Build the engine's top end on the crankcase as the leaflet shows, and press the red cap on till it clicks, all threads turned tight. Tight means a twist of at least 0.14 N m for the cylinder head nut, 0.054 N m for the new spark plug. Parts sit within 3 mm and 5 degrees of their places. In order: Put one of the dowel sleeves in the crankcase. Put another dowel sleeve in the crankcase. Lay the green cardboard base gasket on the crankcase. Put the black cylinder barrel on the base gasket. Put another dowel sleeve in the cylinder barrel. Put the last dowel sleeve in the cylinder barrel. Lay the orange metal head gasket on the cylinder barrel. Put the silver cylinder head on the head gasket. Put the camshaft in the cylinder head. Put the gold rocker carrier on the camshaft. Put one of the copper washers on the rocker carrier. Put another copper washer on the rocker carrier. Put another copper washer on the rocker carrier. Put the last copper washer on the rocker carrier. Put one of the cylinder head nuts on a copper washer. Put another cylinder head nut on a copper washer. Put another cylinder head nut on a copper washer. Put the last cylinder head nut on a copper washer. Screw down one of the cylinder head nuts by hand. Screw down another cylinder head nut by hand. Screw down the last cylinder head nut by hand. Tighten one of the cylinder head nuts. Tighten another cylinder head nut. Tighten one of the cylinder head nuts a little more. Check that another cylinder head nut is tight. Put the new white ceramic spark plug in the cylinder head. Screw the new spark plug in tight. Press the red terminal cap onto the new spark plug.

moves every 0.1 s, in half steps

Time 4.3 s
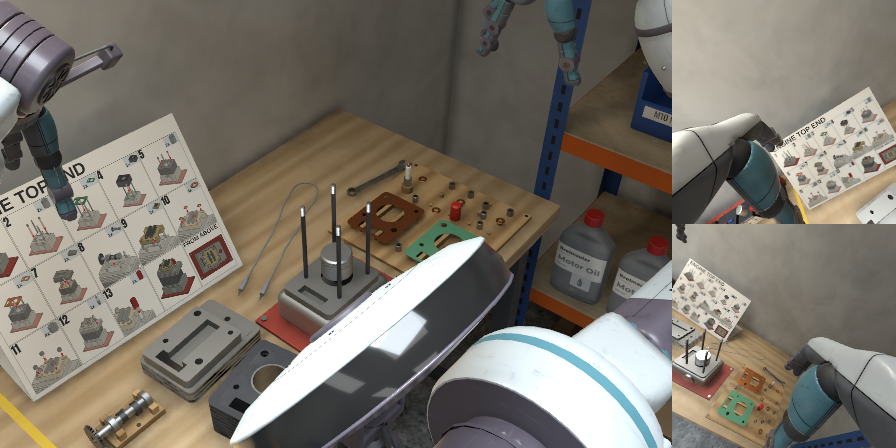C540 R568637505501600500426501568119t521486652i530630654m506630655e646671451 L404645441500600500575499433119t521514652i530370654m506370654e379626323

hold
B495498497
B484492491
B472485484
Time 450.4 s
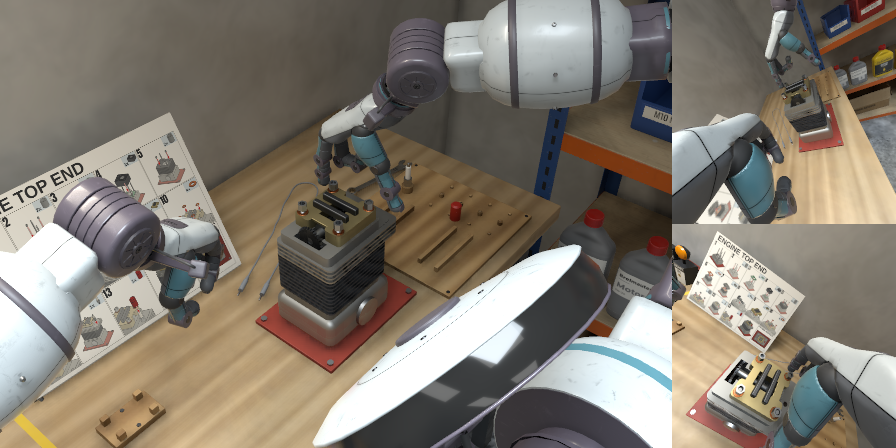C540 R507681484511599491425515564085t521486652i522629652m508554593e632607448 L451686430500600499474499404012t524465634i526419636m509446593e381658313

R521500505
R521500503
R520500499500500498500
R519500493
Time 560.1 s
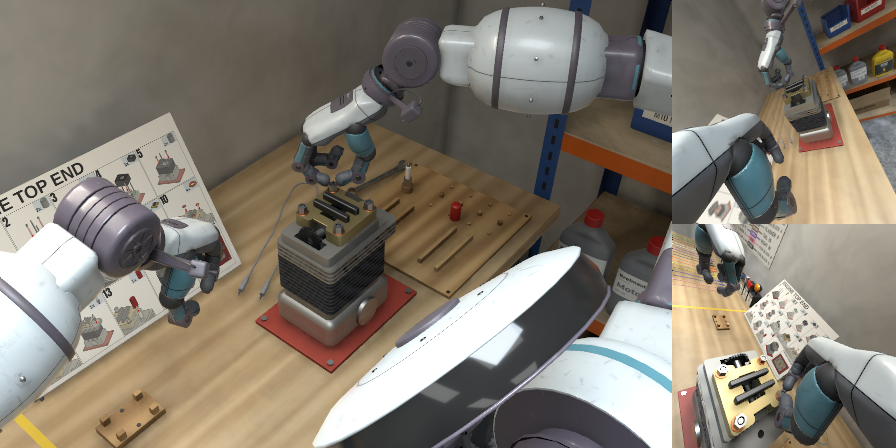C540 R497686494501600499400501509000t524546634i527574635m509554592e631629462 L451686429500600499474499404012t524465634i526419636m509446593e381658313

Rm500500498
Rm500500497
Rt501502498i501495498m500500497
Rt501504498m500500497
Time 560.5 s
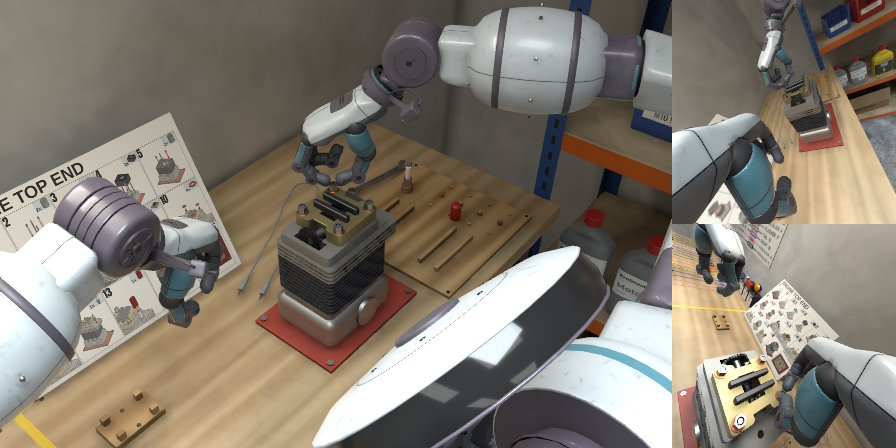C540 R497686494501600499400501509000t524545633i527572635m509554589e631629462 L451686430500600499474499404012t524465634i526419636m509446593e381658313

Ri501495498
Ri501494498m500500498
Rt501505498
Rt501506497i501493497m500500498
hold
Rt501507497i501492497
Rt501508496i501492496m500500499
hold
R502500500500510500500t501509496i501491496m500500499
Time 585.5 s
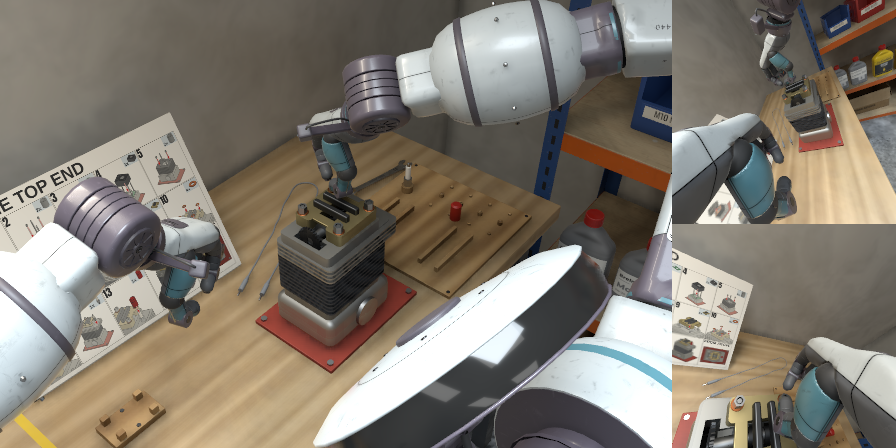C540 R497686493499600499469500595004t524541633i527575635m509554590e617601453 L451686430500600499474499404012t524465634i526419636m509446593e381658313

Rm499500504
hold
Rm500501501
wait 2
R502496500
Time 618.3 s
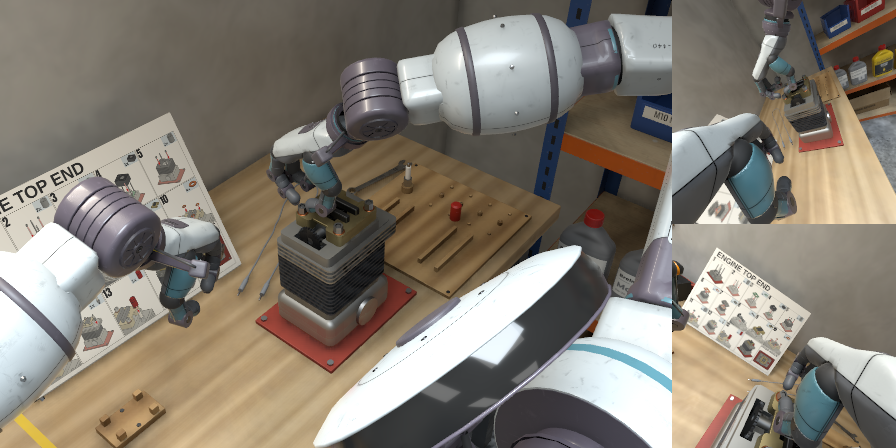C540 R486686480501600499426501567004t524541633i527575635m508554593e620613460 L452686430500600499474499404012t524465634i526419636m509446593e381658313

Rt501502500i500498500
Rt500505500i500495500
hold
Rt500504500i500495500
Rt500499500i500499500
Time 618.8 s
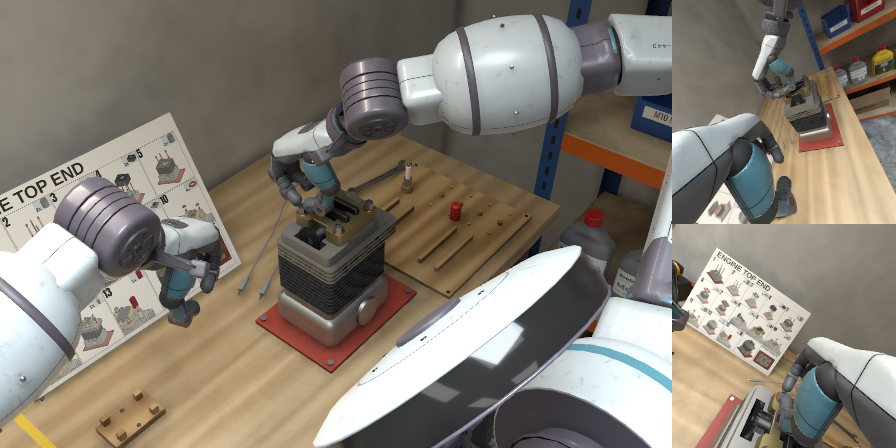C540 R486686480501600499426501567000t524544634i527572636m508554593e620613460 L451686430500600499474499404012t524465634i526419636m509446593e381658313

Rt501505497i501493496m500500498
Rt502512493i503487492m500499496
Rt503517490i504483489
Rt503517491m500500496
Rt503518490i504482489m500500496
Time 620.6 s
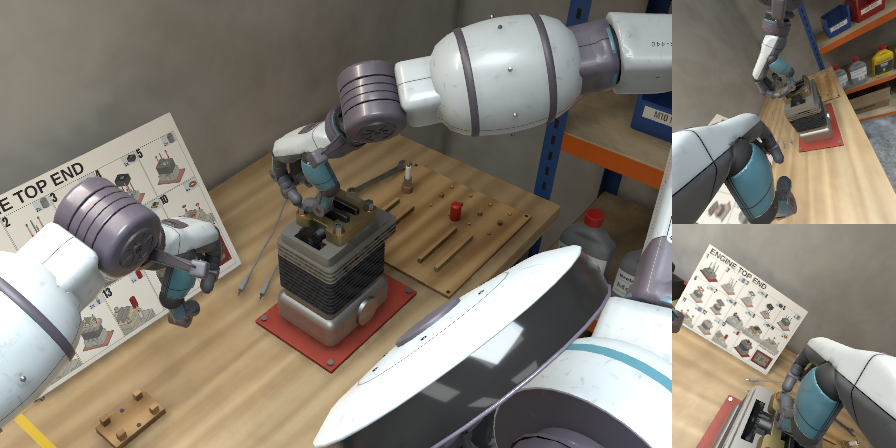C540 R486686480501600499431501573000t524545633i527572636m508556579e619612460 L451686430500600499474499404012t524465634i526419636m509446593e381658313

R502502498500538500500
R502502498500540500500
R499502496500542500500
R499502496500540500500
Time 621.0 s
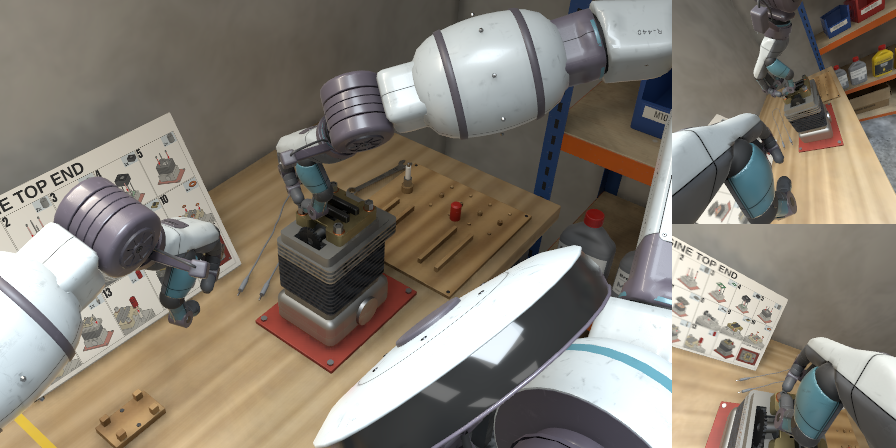C540 R487686480500600499455501589000t524545633i527572636m508556579e613604457 L452686430500600499474499404012t524465634i526419636m509446593e381658313

R500502498500526498500e471476495
hold
hold
hold
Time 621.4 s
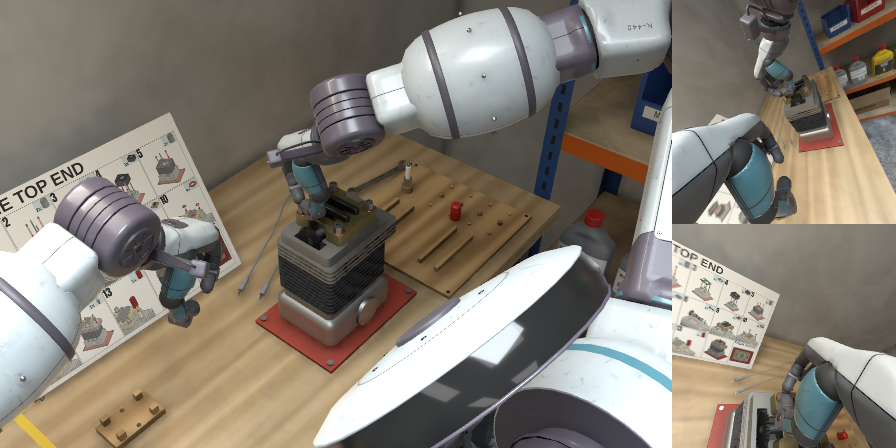C540 R487686479501600499462501592000t524545633i527572636m508556579e609601456 L452686430500600499474499404012t524465634i526419636m509446593e381658313

R500500498500516500500
R499500496500532500500
R499500496502540500500e454472493
R499500496500540500500e457492509
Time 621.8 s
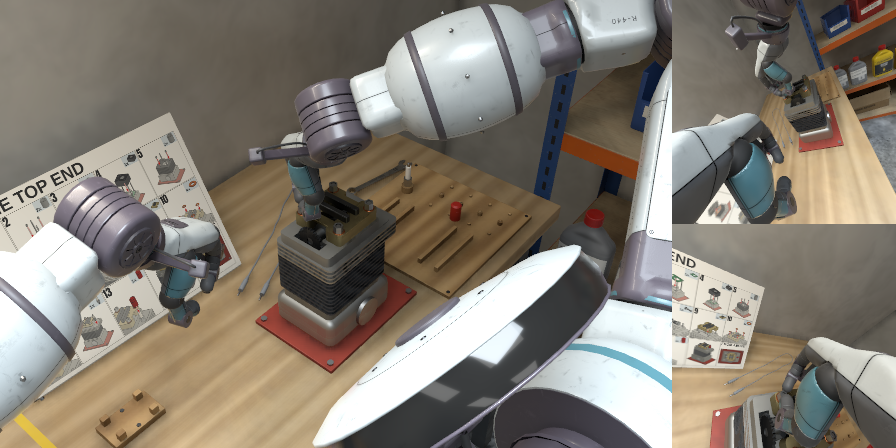C540 R487686479500600499482501598000t523545633i527572636m508556579e603597455 L451686430500600499474499404012t524465634i526419636m509446593e381658313

R499500496500542500500e458504517
R499500496500538500500e461512521
R499500496500524498500
R499500496500510498500e487506508
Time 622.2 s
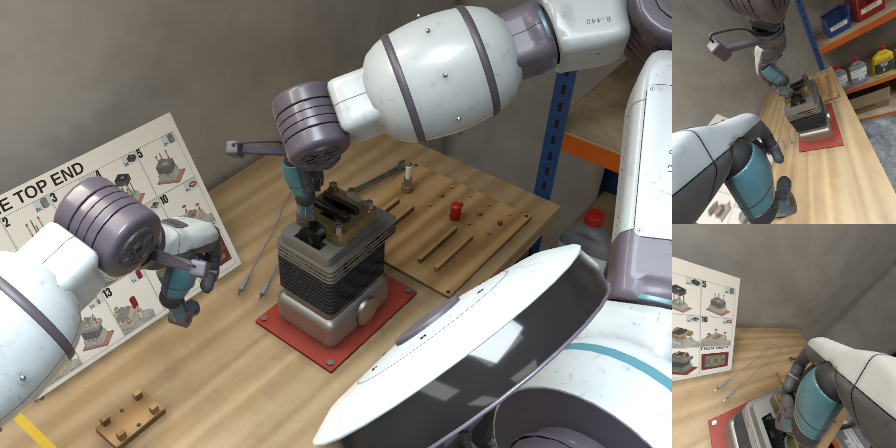C540 R487686479501600499504501600000t523545633i527572636m508556579e597598458 L451686430500600499474499404012t524465634i526419636m509446593e381658313

hold
hold
R499500496500512500500
R499500496500526500500e473498507
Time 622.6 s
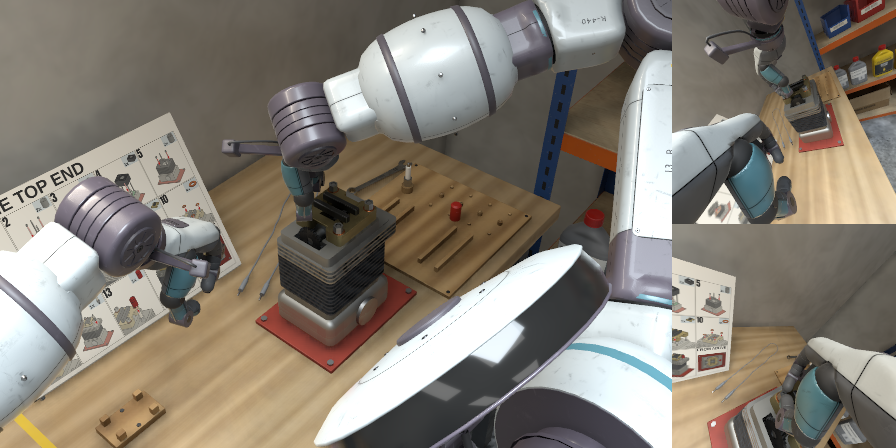C540 R487686479501600499510501600000t523545633i527572636m508556579e595598458 L452686430500600499474499404012t524465634i526419636m509446593e381658313

R499500496500534500500e468508515
R499500496500534500500
R499500496500532500500e462494502
R497500494500530500500e464502506
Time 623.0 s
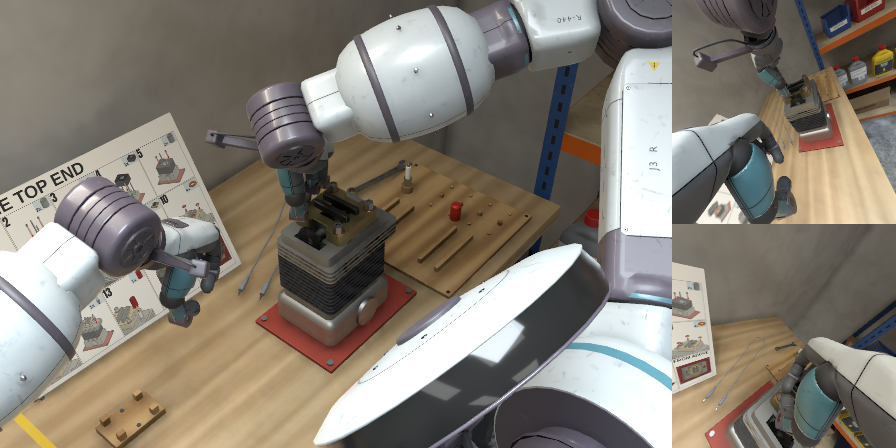C540 R487686479500600499532501595000t523545633i527572636m508556579e589599460 L451686430500600499474499404012t524465634i526419636m509446593e381658313

R499500496500520500500
hold
R499500496500502498500
hold
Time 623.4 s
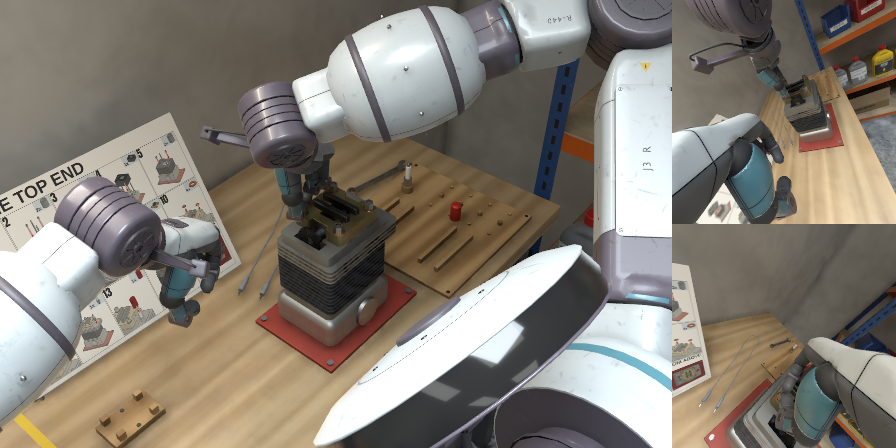C540 R487686479501600499538500592000t523545633i527572636m508556579e586599461 L452686430500600499474499404012t524465634i526419636m509446593e381658313

hold
R500500498
hold
hold
hold
R500500500
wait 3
Rt504517491i504483490
Rt502508496i502491496
Rt500499500i500499500
Ri500501500
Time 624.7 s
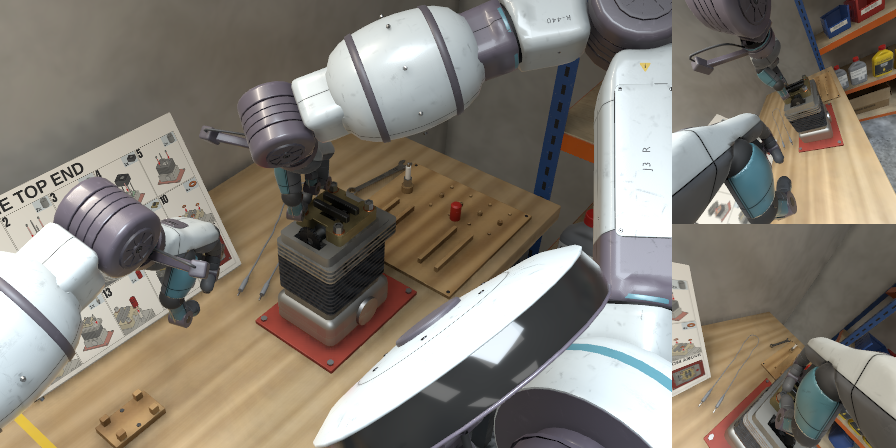C540 R487685479501600499538500592000t523545633i527571636m508556579e586599461 L451686430500600499474499404012t524465634i526419636m509446593e381658313

Rt500499500
Rt500498500i500502500
Rt500497500i499504500m500499503
Rt501497500m500499508
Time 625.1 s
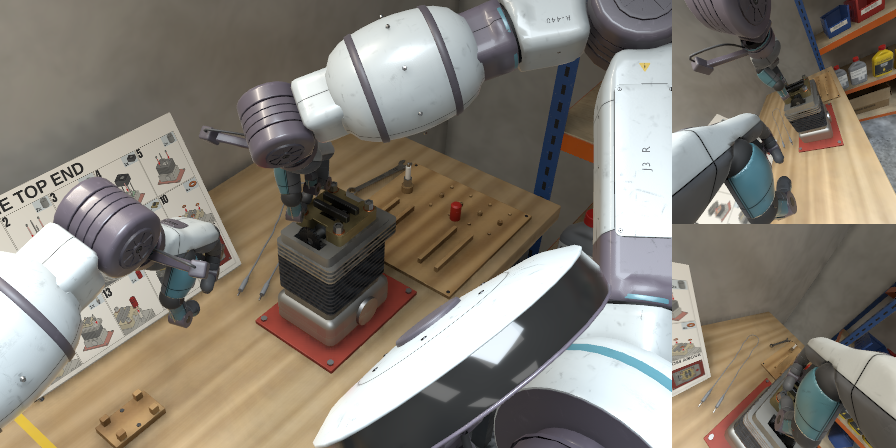C540 R487686479501600499538500592003t523542633i526575636m508555581e586599461 L451686430500600499474499404012t524465634i526419636m509446593e381658313

Ri500502499m500498509
Rm500499509
Rm500500506
Rm500500503
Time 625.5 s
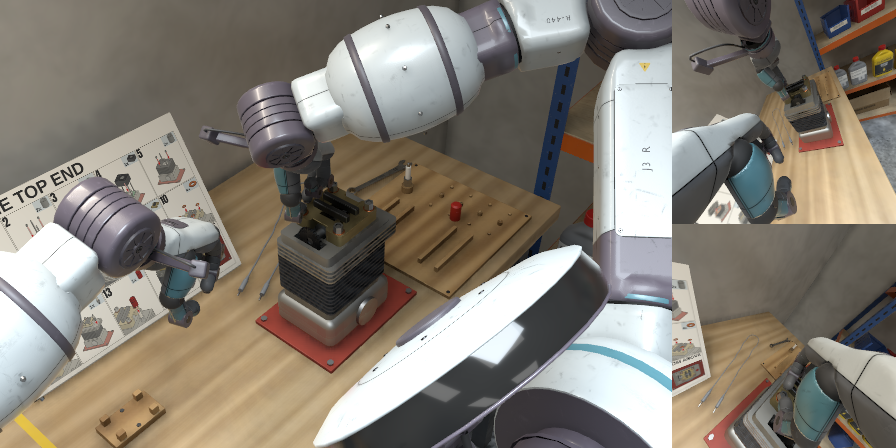C540 R487686479501600499538500592004t524541633i527576635m508554591e586599461 L451686430500600499474499404012t524465634i526419636m509446593e381658313

Rm500501502
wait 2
R500488498m500500501
R499478496500498500500
R498480498500484502500
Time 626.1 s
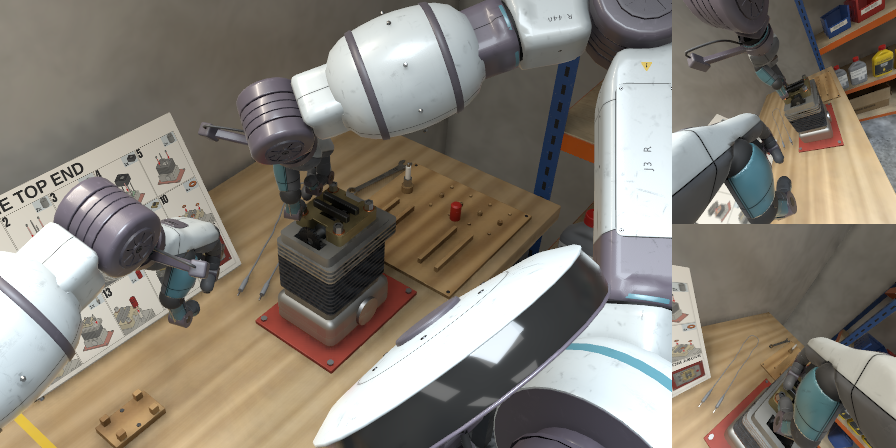C540 R487683478501600499538500593004t524541633i527576635m508554593e586598460 L451686430500600499474499404012t524465634i526419636m509446593e381658313

R500492500500470500500
R500500502500464500500
R501500504500462500500
R501500504500462502500
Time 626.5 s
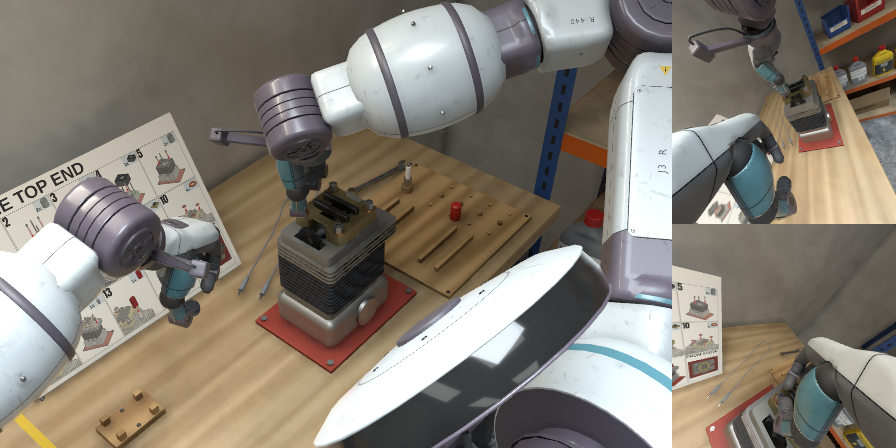C540 R487682479501600499515501599004t524541633i527576635m508554593e593601461 L452686430500600499474499404012t524465634i526419636m509446593e381658313

R500500502500462502500
R500500502500462502500
R500500502500462502500e546536511
R500500502500464502500
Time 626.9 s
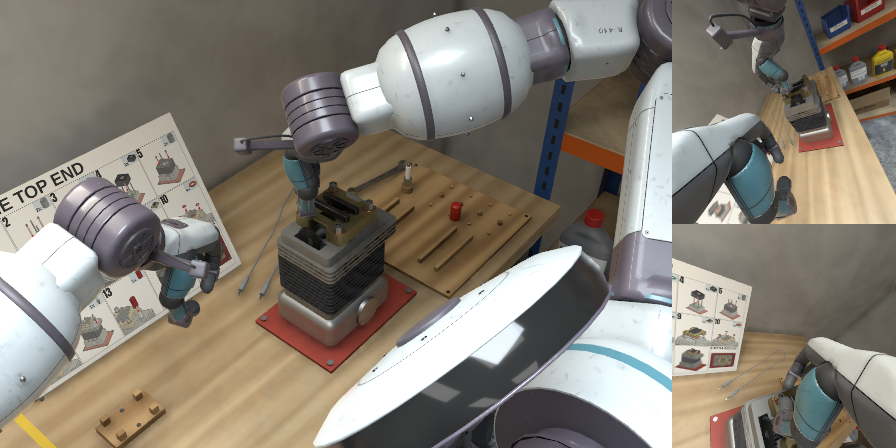C540 R486682479501600500487500599004t524541633i527576635m508554593e603607463 L451686429500600499474499404012t524465634i526419636m509446593e381658313

R500502502500464500500
R500500502500462500500
R500500502498462500500
R502500502498462502500
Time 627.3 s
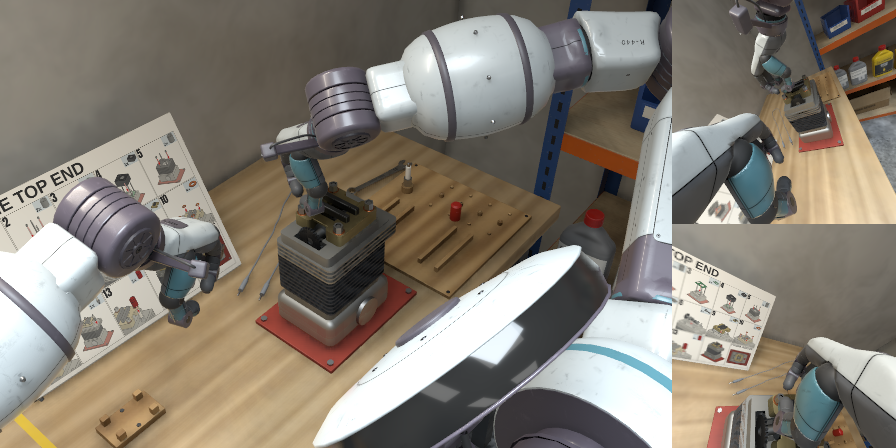C540 R486683479502600500461501592004t524541633i527576635m508554593e611614464 L451686429500600499474499404012t524465634i526419636m509446593e381658313

R500500502500464502500
R500500502500464502500
R500500502500462500500e532542509
R500500502498462500500
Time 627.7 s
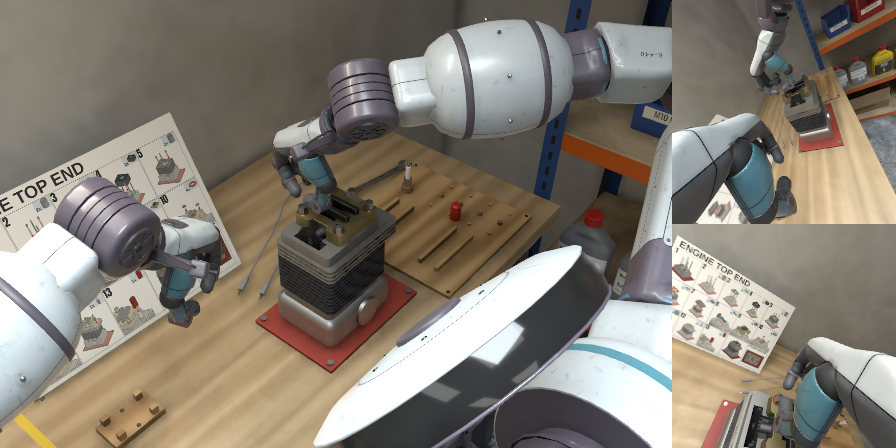C540 R486683479501600500438501579004t524541633i527576635m508554593e618621466 L451686429500600499474499404012t524465634i526419636m509446593e381658313

R501504504498466502500
R500510502498480502500
R500516500
R500512500
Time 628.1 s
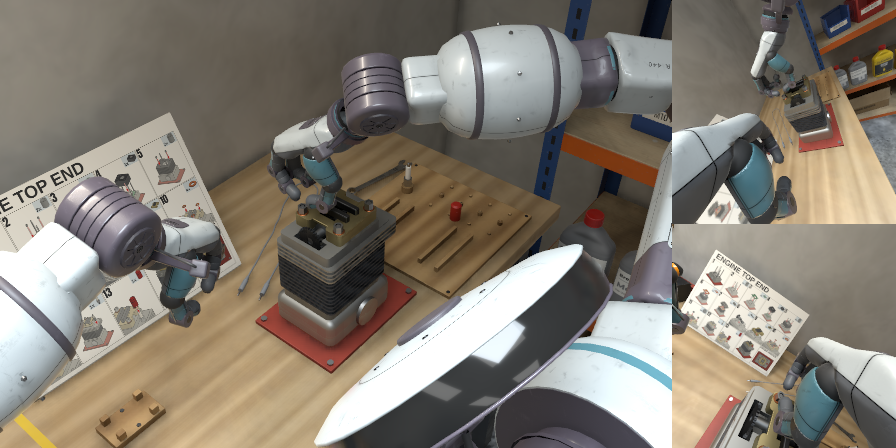C540 R487685480501600499426501568004t524541633i527576635m508554593e621626467 L452686430500600499474499404012t524465634i526419636m509446593e381658313

R498506500
R500502500500500500500
hold
Rt500502500i500499500
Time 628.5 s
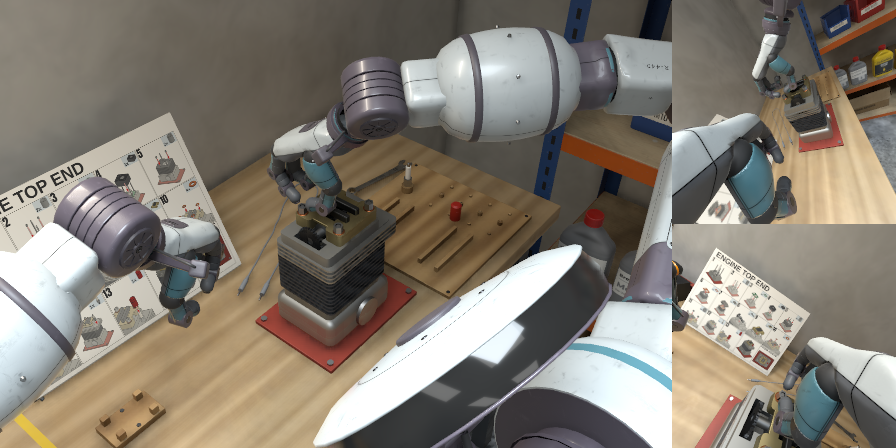C540 R486685480501600499426501568004t524541633i527576635m508554593e621627467 L452686430500600499474499404012t524465634i526419636m509446593e381658313

Rt500505500i500495500
hold
Rt500504500i500495500
Rt500503500i500500501
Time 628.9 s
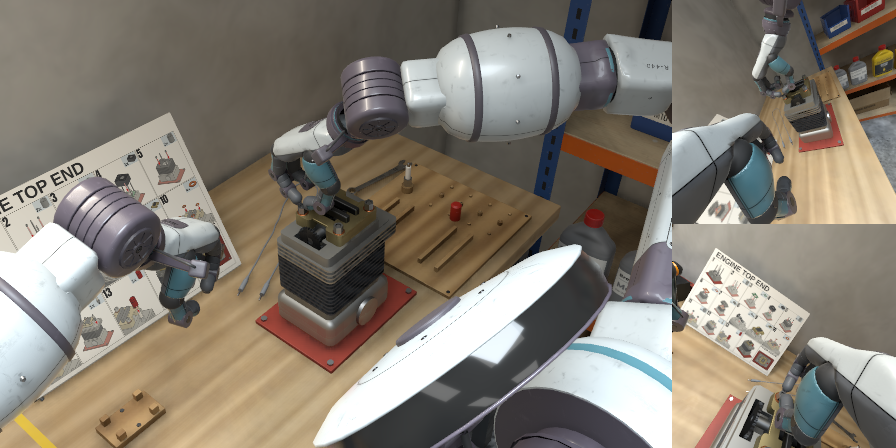C540 R486685480501600499426501568000t524546633i527572636m508554593e621627467 L451686430500600499474499404012t524465634i526419636m509446593e381658313

Rt500503500i500501500
Rt500503500
Rt500504500i500500499
Rt500501500
Rt501503498i501495498m500500499
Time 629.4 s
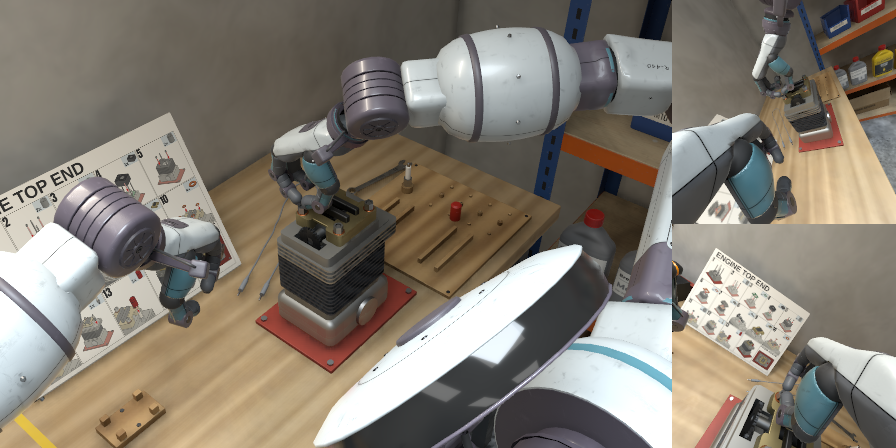C540 R486685480501600499426501568000t524550633i527572635m508554593e621627467 L452686430500600499474499404012t524465634i526419636m509446593e381658313

Rt502508495i502489495m500500496
Rt502509495i502489495
Rm500500496
Rt501504498i501496498m500500496
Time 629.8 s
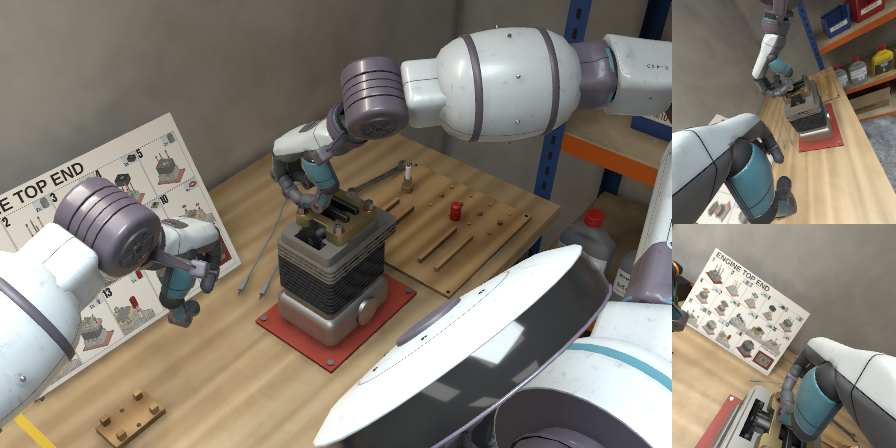C540 R486685480501600499426501568000t525552632i528567633m509554589e621627467 L452686430500600499474499404012t524465634i526419636m509446593e381658313

Rt500499500i500501501m500500496
Rt500498500i500502501m500500496
Rm500500496
Rt500499500m500500498
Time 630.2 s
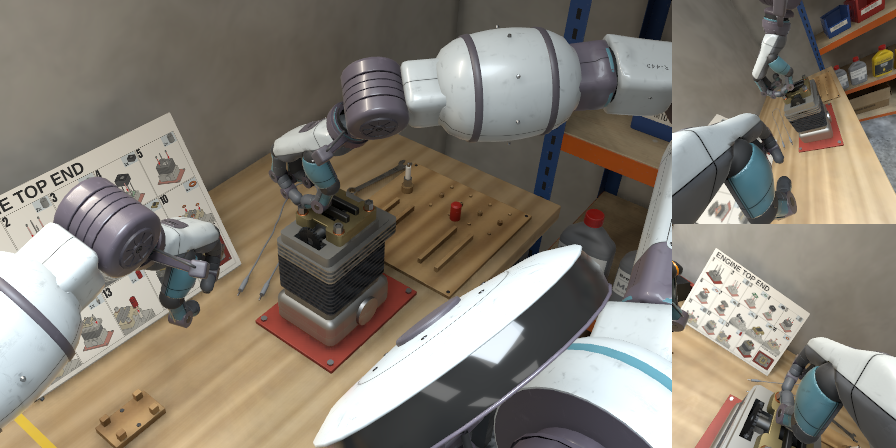C540 R486685480501600499426501568000t525550632i528569634m509555584e621627467 L451686430500600499474499404012t524465634i526419636m509446593e381658313

Rt501506497i501494497m500500501
Rt502513493i502488493m500500501
Rt502513494i502488494m500500499
Rt501508496i501492496m500500496
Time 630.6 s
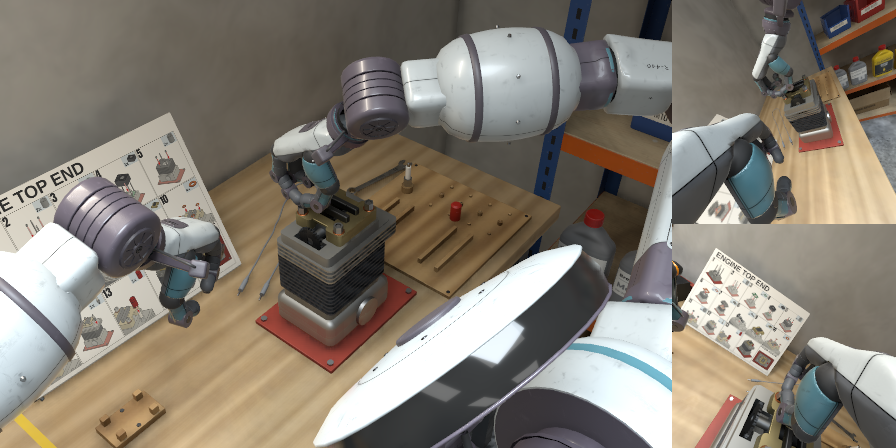C540 R486685480501600499426501568000t525553631i528567633m509555584e621627467 L451686430500600499474499404012t524465634i526419636m509446593e381658313

R500500500500502500500t500502499i500497499
R500500500500512500500t500498501i500501501m500500496
R500500498500524500500t500497501i500503501m500501498
R500500498500530500500m500501501
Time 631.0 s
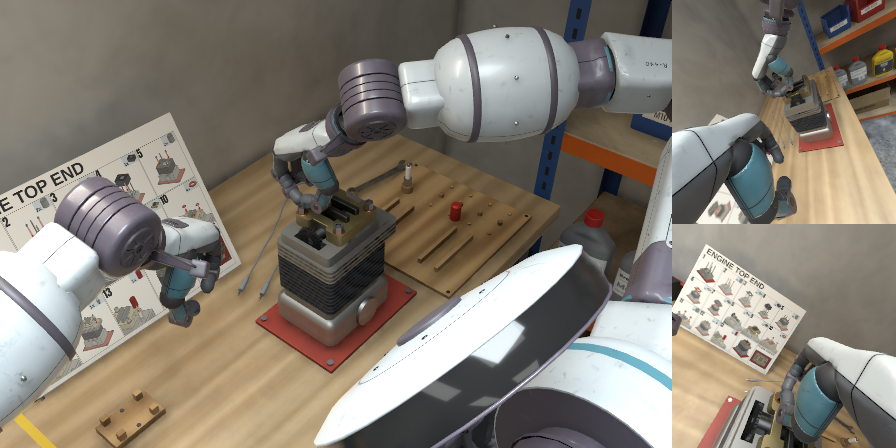C540 R487685480501600499432501574000t524550632i528568635m509555579e620625466 L452686430500600499474499404012t524465634i526419636m509446593e381658313

R500500498500530500500m500500504
R500500500502520498500t501506497i501494497m500499505
Rt502513493i502488493m500499503
Rt503516491i503485491m500500499
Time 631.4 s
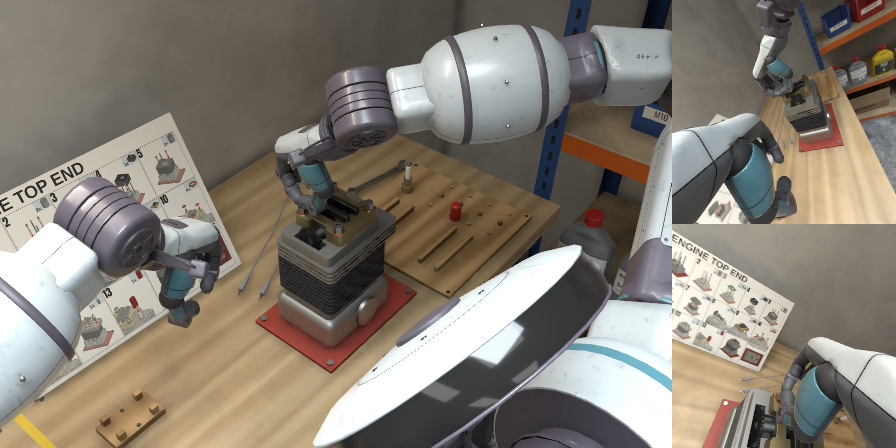C540 R486685480501600500444501583000t525552631i528567633m509554583e616620466 L451686429500600499474499404012t524465634i526419636m509446593e381658313

Rt502510495i502491495m500500496
R500500500500502500500t501505497i502495497
R500500498500512500500t500500499i501499499m500500497
R500500498500524500500t500496501i499503501m500501497
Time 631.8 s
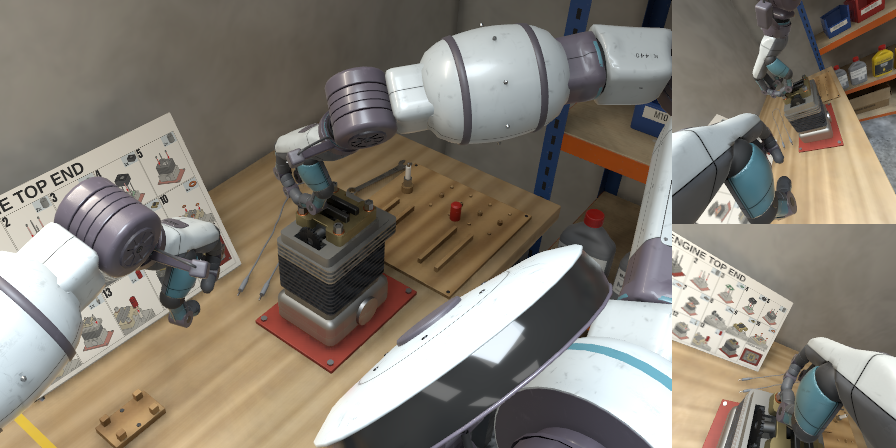C540 R487685480501600500447501584000t524552630i529567633m509555579e616619466 L452686430500600499474499404012t524465634i526419636m509446593e381658313

R500500498500530500500t500495502i499504502m500502499
R500500498500530500500t500497501i499503501m500500502
R500500498500518500500t501505498i501495498m500499505e482490501
Rt499497501i499502501m500499514
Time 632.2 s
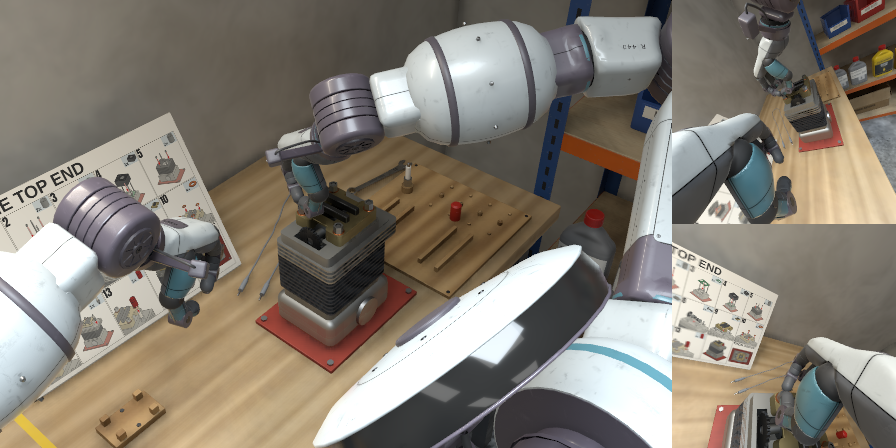C540 R486685479500600499463501593000t524549631i528570634m509555580e611615465 L451686429500600499474499404012t524465634i526419636m509446593e381658313

Rt499500502i499499502
Rt499500502i499499502m500500509
Rt500502501i500497501
Rt501499499i500500499
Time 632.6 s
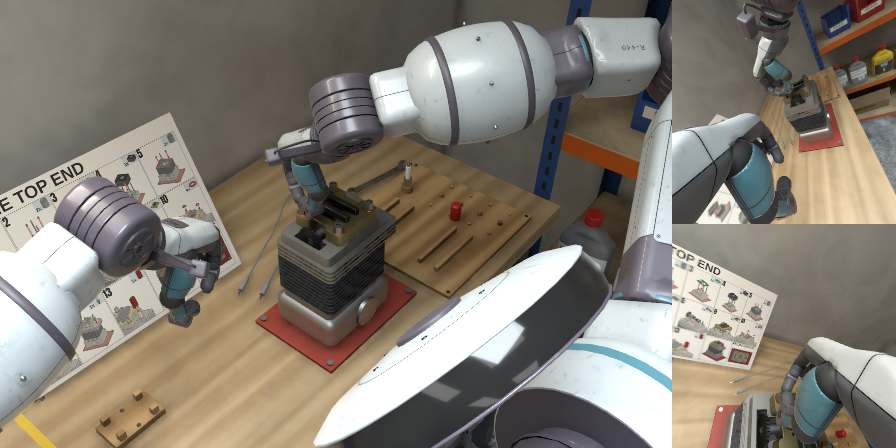C540 R487685479501600500463501593000t524550633i528568636m509554593e611615465 L452686430500600499474499404012t524465634i526419636m509446593e381658313

Rt501497499i500503499
Rt500494500i499505500
Rt500493501i499506501
Ri499505501
